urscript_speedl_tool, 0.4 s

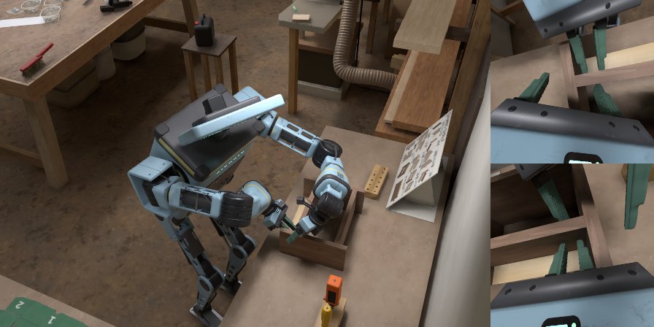R 107 1442 1174, 66 70 -27, -39 1 -92, 20. L 121 1415 1126, -51 86 5, 66 36 66, 84. Base. Camera 2312, -3 68 73, 100 5 0

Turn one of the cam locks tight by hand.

speedl(in_tool([0.024, 0.001, 0.023, 0.00, 0.00, 0.00]), a=5) # right
rq_move(209) # right
speedl(in_tool([0.027, -0.014, 0.011, 0.00, 0.00, 0.00]), a=5) # left
rq_move(60) # left
set_base([0.000, 0.000, 0.000])
